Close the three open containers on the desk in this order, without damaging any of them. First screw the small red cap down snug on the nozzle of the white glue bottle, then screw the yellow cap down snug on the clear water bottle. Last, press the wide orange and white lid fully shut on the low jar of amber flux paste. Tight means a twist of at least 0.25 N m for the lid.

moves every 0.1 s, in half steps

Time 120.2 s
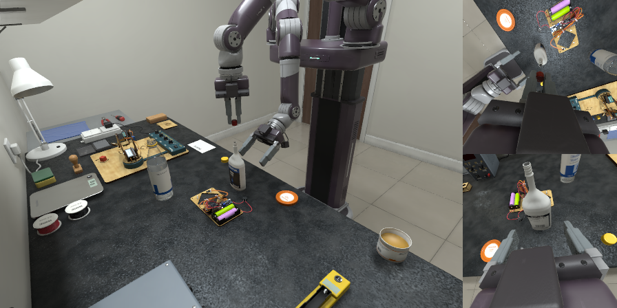C528 R509609445433551445436499577094e550515502 L498571436500600500400500498017e548475464

hold
R502498500498500500500
hold
hold
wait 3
R500496504 L500498504
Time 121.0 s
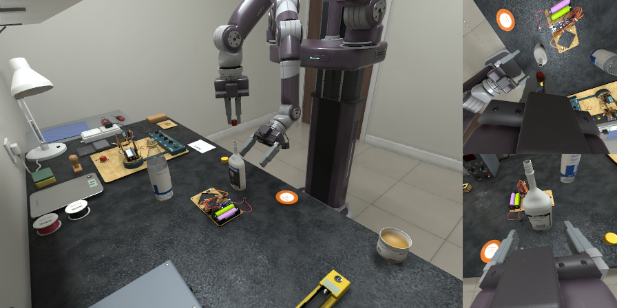C528 R509609445433550445436500577094e550516502 L497571436500600500400500498017e548475464

hold
hold
hold
R487504491
R470510477
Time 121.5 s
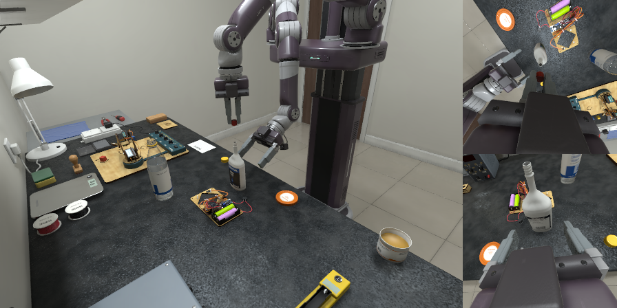C528 R507610443433550445436500577094e549517502 L497571437500600500400500498017e548475465

R459514468
R453514464
R457510466
R464506473
R474502480
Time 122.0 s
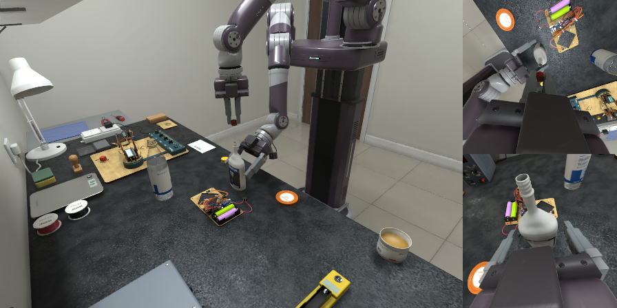C528 R496613435433550445437500577094e542526503 L497571437500600500400500498017e548475465

R481500484
R489500493
hold
hold
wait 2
R502498502498500500460
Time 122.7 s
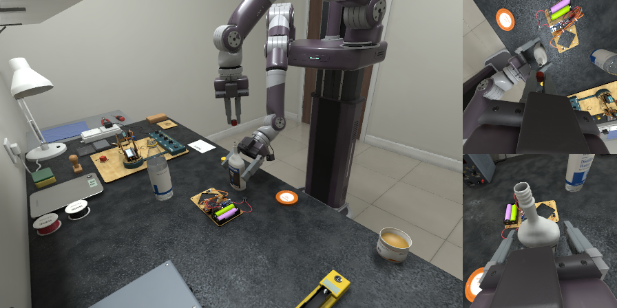C528 R493613432433550445436500577094e541528503 L497571437500600500400500498017e548475465

R500498502498500500460
R500498502500500500460
R502496502500500500490
R502496502500500500490
R500496502500500500490
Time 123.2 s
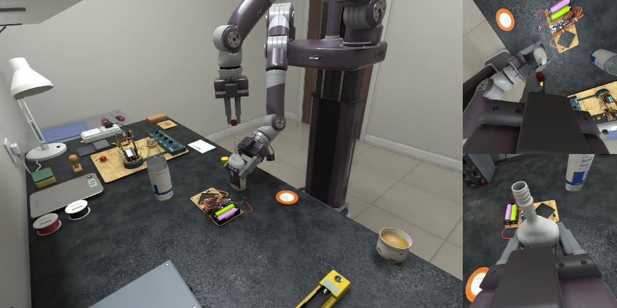C528 R493613432433550445436500577068e541528503 L497571437500600500400500498017e548475465

hold
hold
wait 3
L502504504500474500500
L504512504500442500500
R502498502 L504518504498420502500
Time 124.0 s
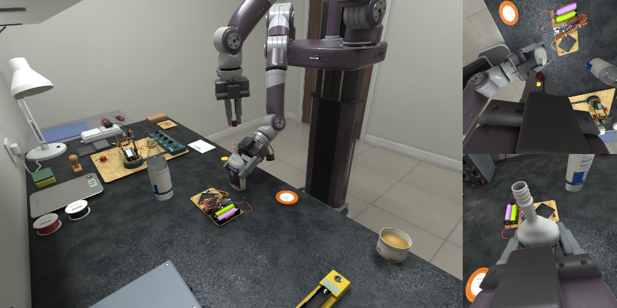C528 R493613432433550445436500577068e541528503 L497573437500600500403500477017e548476464

L504522504498404502500
L506526504500398502500
L506526502500396502500
L504522502500400502500
L504520504500410502500
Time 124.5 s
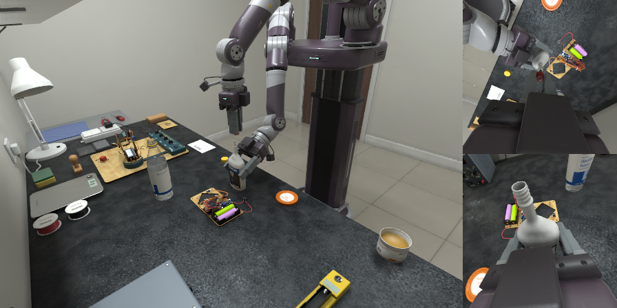C528 R493613432433550445436500577068e541528503 L498580437500600500463500407017e547480464

L504514504498432500500
L504508504498456500500
L502504504500478500500
L502500502500492500500
hold
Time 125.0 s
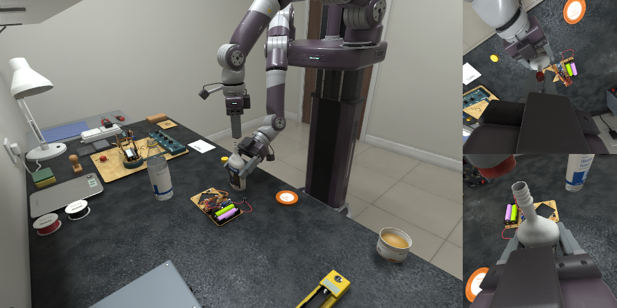C528 R493613432433550445436500577068e541528503 L499583437500600500501500400017e547481464

hold
hold
L498500502
L496502502
L494504501
L494506501
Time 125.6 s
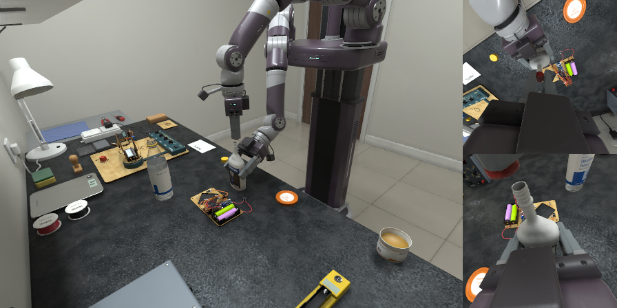C528 R493613432433550445436500577068e541528503 L498583437500600500501500400017e546483464

L494508501
L496508500
L498508500
L500506502
L502508502
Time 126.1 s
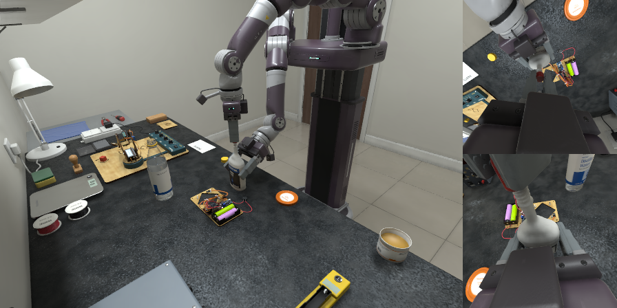C528 R493613432433550445436500577068e541528503 L497586437500600500501500400017e545486463

L502510502
L500510502
L500508502
L502508502
L502508502
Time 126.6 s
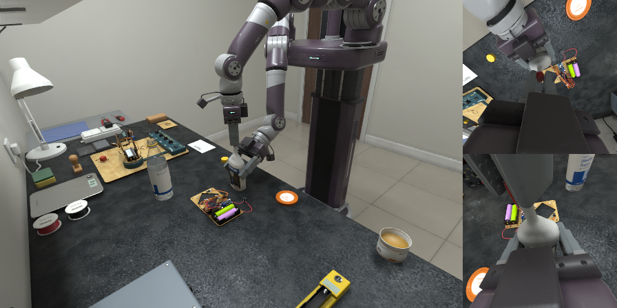C528 R493613432433550445436501577068e541528503 L497589437500600500500500400017e545488463

L502498502
hold
hold
hold
hold
hold
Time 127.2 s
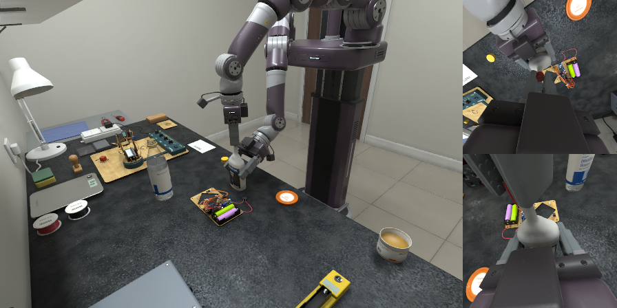C528 R493613432433550445436501577068e541528503 L497589437500600500501500400017e545488463

L500498500498514500500
L500500500498540500500
L500500502498566500500
L502500502498590500500
L502500500498602500500
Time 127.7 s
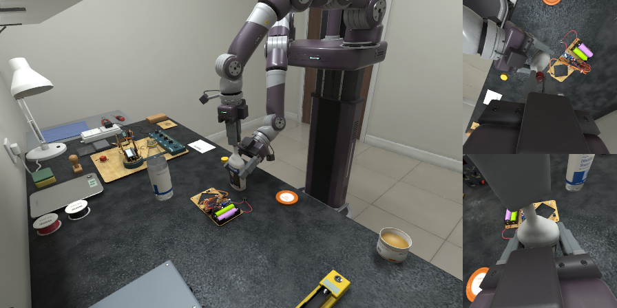C528 R493613432433550445436501577068e541528503 L497589437500600500445500416017e545488463

L500502500500606500500
L500502500500606500500
L500500500498606500500
L500500500498606500500
L500500502498604500500
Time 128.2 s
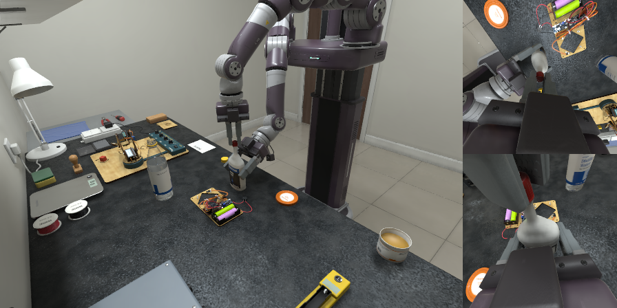C528 R493613432433550445436500577068e541528503 L497589437500600501400500504017e545488463

L500500502498604500500
L500500500498606500500
L500500500498606500500
L500500500498606500500
L500500502498606500500
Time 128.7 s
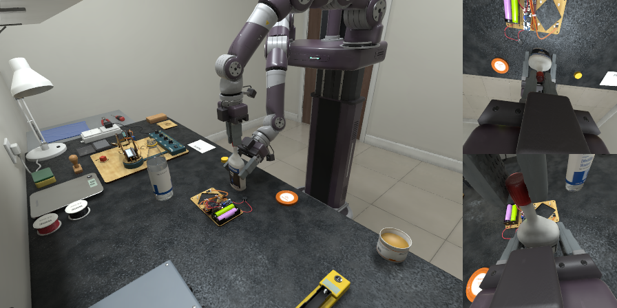C528 R493613432433550445436501577068e541528503 L497589437500600501451499587017e545489463

L500500502498604500500
L500500502498606500500
L500500502498606500500
L500500502498606500500
L500500502498606500500
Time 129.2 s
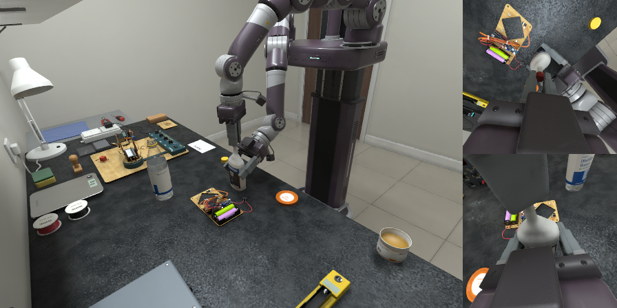C528 R493613432433550444436501577068e541528503 L497589437500600501549499587017e545489463

L500500502498598500500
L500500502498588500500
L500500502498578500500
L500500502498566500500
L500500502498544500500
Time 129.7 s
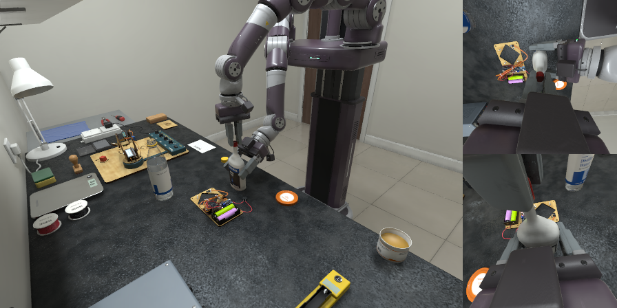C528 R493613432433550445437501577068e541528503 L497589437500600500595500530017e545489463

hold
L500500502498504502500
hold
hold
L500500502500514500500
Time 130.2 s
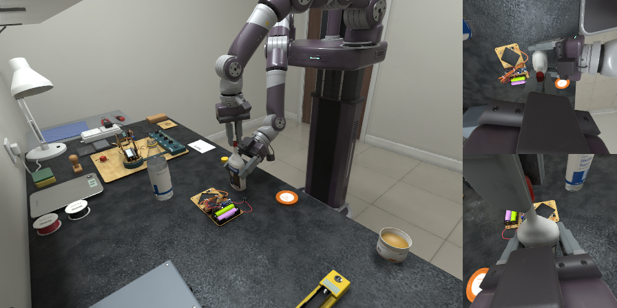C528 R493613432433550445437501577068e541529503 L497589437500600500596500526017e545489463

L500500502500526500500
L500500502498530502500
L500500502498528502500
L500500502500516500500
L500500502500506500500
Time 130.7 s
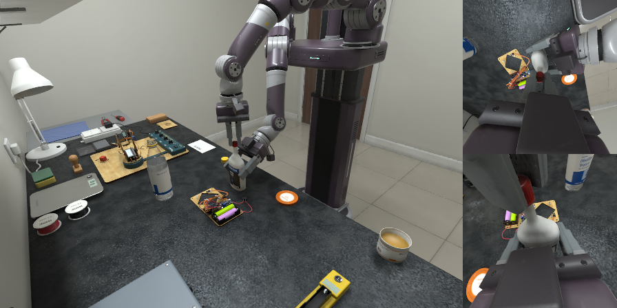C528 R493613432433550445437501578068e541529503 L497590437500600500600500504017e545489463

hold
hold
L500500502498512500500
L500500502498522500500
L500500502500516502500
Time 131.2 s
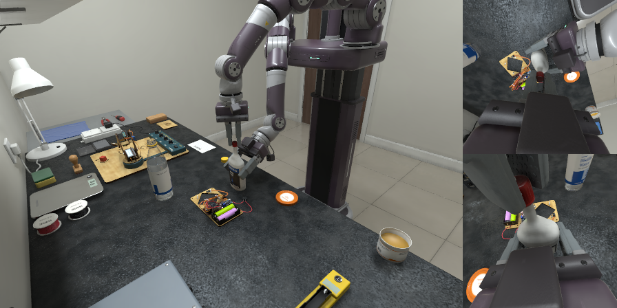C528 R493613432433550445437501578068e541528503 L497590437500600500600500495017e545489463

hold
hold
hold
L500498502500500500500
hold
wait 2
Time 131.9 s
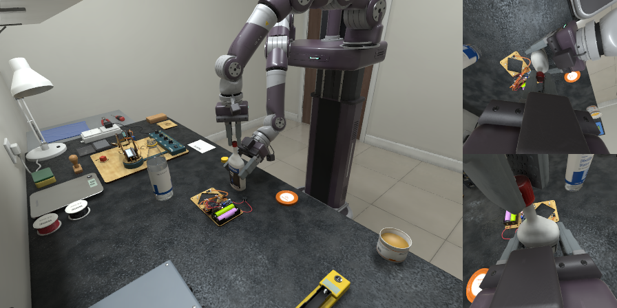C528 R493613432433550445437501578068e541528503 L497590437500600500600500495017e545489463

L502498502500500500500
hold
hold
hold
R502498502500498500526 L500498504500504500526
L502500504
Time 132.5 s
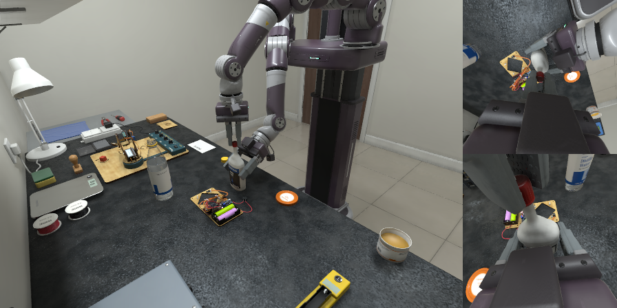C528 R493613432433550445437501577086e541528503 L497590437500600500600500495021e545489463

hold
L502498502498502500500
hold
L500498502500500500500
hold
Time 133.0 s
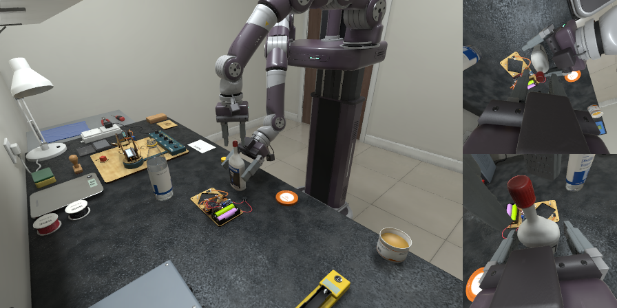C528 R493613432434550445436500577094e541528503 L497590437500600500600500493043e545489463

hold
hold
R517490517
R536482531
R549476542
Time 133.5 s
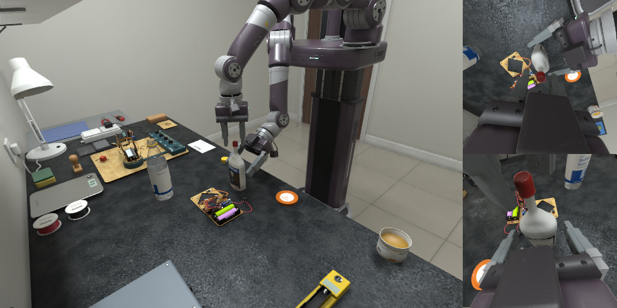C528 R498611436434550444436501577094e543524503 L497590437500600500600500493043e545489463

R554472553500502500500
R539466562500506500500
R514458569500510502500
R475448578500514502500
R443440583500520500500 L500494504
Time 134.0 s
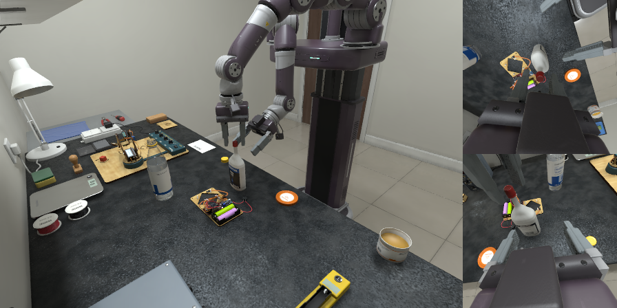C528 R501600455430550450442501582094e547507503 L497590437500600500600500493043e545489463

R430438588500524500500 L500478504
R428438590500524502500 L501460506500498500500
R430436590502526502500 L498442518500488500500
R430434590502528502500 L493434538500472500504
R430436590500528500500 L484436565498452500500
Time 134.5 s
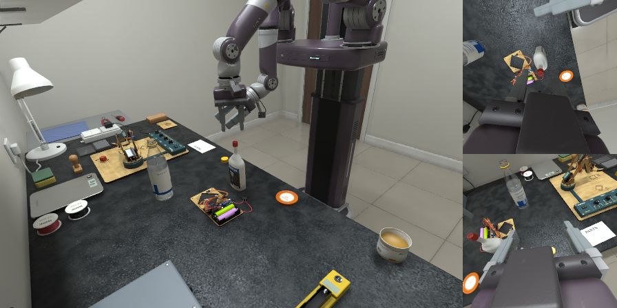C528 R482583479420551467462501592094e535488510 L495577442500600500600500509047e546479466

R430436590500528500500 L477442586500434500503
R430436592500530502500 L472452598500426500500
R432438591500530502500 L473466600500426500504
R432438589502528502500 L476482598502426500500
R437440585502528502500 L476494596502426500500
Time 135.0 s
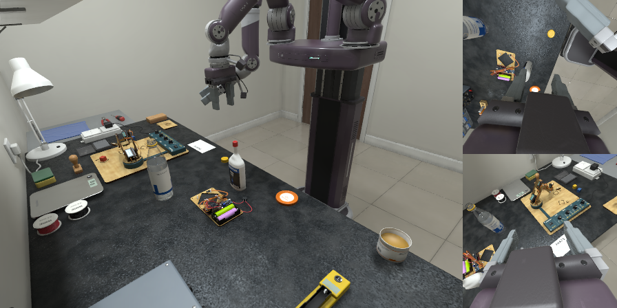C528 R463566503415551488486501599094e523472522 L488568469500600499570500571053e544471481

R445446576500526502500 L479502583502436500500
R455456562500520500500 L482506567502450502500
R468468543502514500500 L490506547500464502500
R482478529502510502500 L495504530500476500503
R493488513500506502500 L499500514502490500500
